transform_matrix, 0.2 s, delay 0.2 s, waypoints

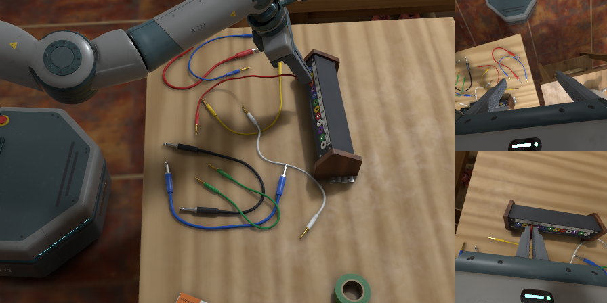R 894 -125 911, 45 5 -89, 12 -99 0, 7. L 683 120 1129, 0 0 -100, 0 100 0, 128. Camera 792 -903 1778, -4 55 -83, 100 6 -2
right matrix: 0.885 0.115 0.451 0.894 0.102 -0.993 0.054 -0.125 0.454 -0.002 -0.891 0.911; gripper: 0.007
left matrix: -1.000 0.000 0.000 0.683 0.000 1.000 0.000 0.120 0.000 0.000 -1.000 1.129; gripper: 0.128

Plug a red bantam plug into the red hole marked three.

right matrix: 0.877 0.114 0.466 0.906 0.100 -0.993 0.054 -0.124 0.469 -0.001 -0.883 0.903; gripper: 0.000
left matrix: -1.000 0.000 -0.001 0.685 0.000 1.000 0.000 0.120 0.001 0.000 -1.000 1.127
